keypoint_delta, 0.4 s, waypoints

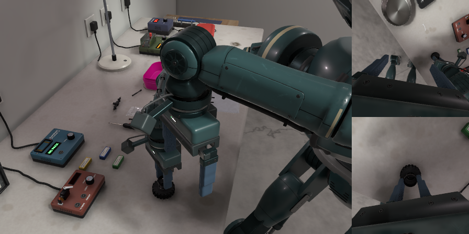R -35 636 607, 1 100 0, -48 0 88, 33. L 16 396 410, 0 100 0, -48 0 88, 110. Camera 684, 0 58 81, 100 1 0

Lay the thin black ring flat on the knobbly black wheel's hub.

R501512500496500504500500496 L500500500
